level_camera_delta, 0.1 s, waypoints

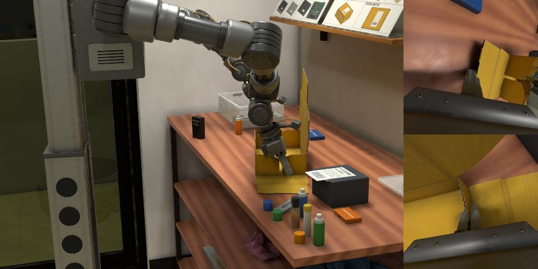R 245 608 1782, 41 91 3, -9 7 -99, 3. L 245 607 2166, 29 77 -56, -6 -57 -82, 0. Base. Camera 1406, -1 26 96, 100 3 0

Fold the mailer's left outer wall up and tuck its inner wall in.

R502511500493500500497 L501464492501500500500 B500500500
